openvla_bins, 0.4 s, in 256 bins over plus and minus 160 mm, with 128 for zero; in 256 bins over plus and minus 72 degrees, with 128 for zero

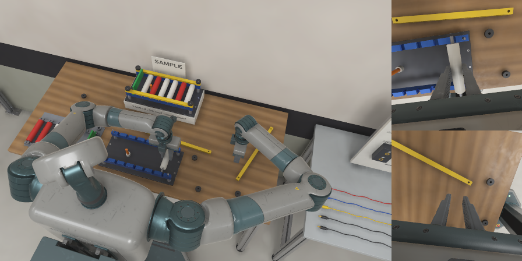R 188 118 1450, -2 52 85, -28 82 -50, 30. L -132 118 1484, -1 52 86, 96 24 -13, 27. Base. Camera 2235, 1 -52 -86

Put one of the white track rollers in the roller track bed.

128 128 128 128 128 128 60 128 141 148 128 128 128 0 128 128 128
